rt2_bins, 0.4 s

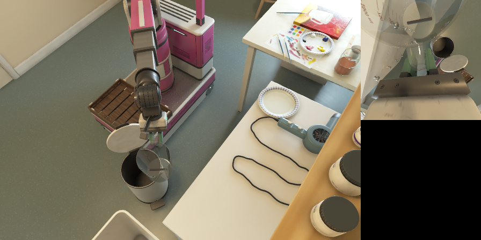R 513 607 924, 30 25 -92, 64 -77 0, 22. Camera 775 1019 1792, -37 -38 -85, -62 78 -8

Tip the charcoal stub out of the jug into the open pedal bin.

0 142 71 79 117 139 172 255
